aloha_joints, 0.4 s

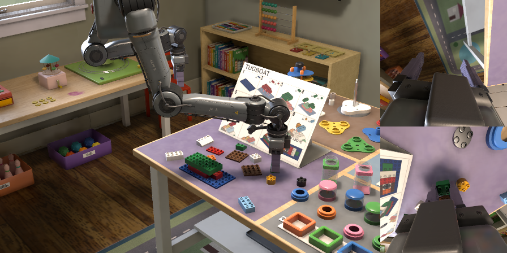R joints 8 2 12 79 -1 -87 10, 472 -335 39, 0 0 -100, -35 -94 0, 31. L joints -33 -2 9 131 19 -99 -27, 234 315 140, 0 0 -100, 0 -100 0, 94. Torso joints 624. Base. Camera -49 -1819 952, 14 89 -44, 99 -17 -3
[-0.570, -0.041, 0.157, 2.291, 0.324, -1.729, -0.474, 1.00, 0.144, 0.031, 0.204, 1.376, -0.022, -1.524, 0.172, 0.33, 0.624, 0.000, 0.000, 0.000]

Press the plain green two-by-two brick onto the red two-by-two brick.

[-0.570, -0.041, 0.157, 2.290, 0.323, -1.729, -0.474, 1.00, -0.088, -0.016, 0.215, 1.710, 0.100, -1.621, 0.312, 0.00, 0.624, 0.000, 0.000, 0.000]
